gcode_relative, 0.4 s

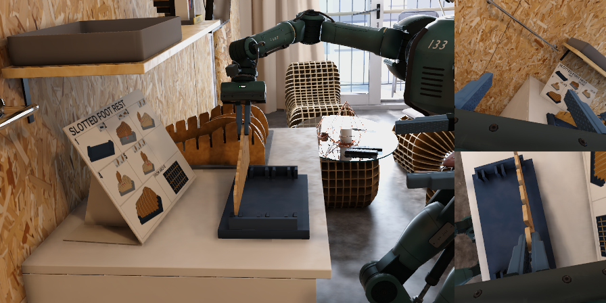R 540 -92 181, 9 44 -90, 98 -19 0, 6. L 354 508 298, 97 -23 -7, -19 -92 35, 110. Base. Camera 646 1229 546, -4 -95 -30, -100 6 -5

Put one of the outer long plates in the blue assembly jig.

T1 G91 G1 X0.5 Y1.3 Z-21.0 A0.6 B-0.2 C0.0 S0.0
